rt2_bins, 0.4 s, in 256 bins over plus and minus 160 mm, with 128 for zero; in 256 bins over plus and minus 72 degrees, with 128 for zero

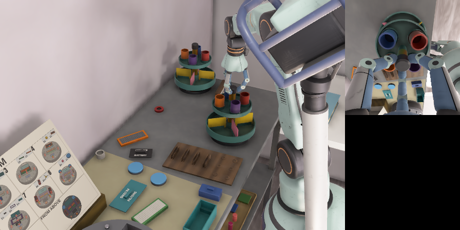R 252 -339 220, 0 0 -100, -72 70 0, 25, tips 0 -20 146, 18 10 146, -18 10 146. Base. Camera -8 947 1025, 30 -76 -58, -94 -35 -3

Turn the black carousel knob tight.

0 128 128 129 128 128 144 189 128 115 130 142 136 132 115 137 132 128 128 128
